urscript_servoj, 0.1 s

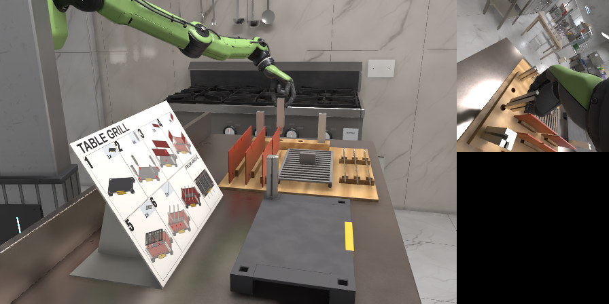R joints 36 53 34 -82 61, 353 -732 1048, -27 6 -96, -22 -97 0, 20, tips 16 28 124, 24 64 126, 6 63 125, -9 40 59. Torso joints 887. Base. Camera -1096 -592 1318, 95 4 -30, 3 -100 -2
servoj([0.6325, 0.9196, 0.6015, -1.4285, 1.0626])
rq_move(201)
set_thumb([0.016, 0.028, 0.124])
set_index([0.024, 0.064, 0.126])
set_middle([0.006, 0.063, 0.125])
set_ring([-0.009, 0.040, 0.059])
set_torso([0.887])
set_base([0.000, 0.000, 0.0000])

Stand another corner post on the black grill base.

servoj([0.6295, 0.9152, 0.5893, -1.4118, 1.0683])
rq_move(240)
set_thumb([0.017, 0.049, 0.117])
set_index([0.022, 0.053, 0.122])
set_middle([0.005, 0.053, 0.121])
set_ring([-0.009, 0.040, 0.060])
set_torso([0.915])
set_base([0.000, 0.000, -0.0003])
